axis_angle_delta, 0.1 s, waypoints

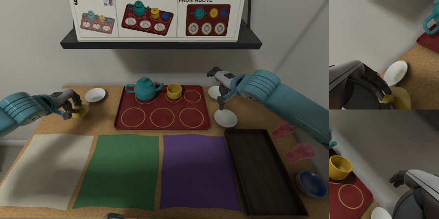R 573 -203 113, 25 5 -97, 95 17 26, 96, tips 15 -31 112, 21 124 112, 5 125 113. L 524 364 66, 19 1 -98, -98 -7 -19, 15, tips 15 -33 124, 21 -62 125, 4 -63 125. Base. Head 0 52. Camera 152 0 531, 61 0 -79, 0 -100 0

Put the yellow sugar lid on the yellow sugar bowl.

right position: 0.0 0.0 0.0; rotation: 0.28 -0.46 0.85 0.8; thumb: 0.0 0.0 0.0; index: 0.0 0.1 0.0; middle: 0.0 0.0 0.0
left position: 0.2 -2.5 1.6; rotation: 0.02 -0.16 -0.99 3.1; gripper: 0.0; thumb: 0.0 -0.5 -0.1; index: 0.0 0.3 -0.1; middle: 0.0 0.1 -0.1
base: 0.0 0.0 0.0
head: 0.3 -0.4
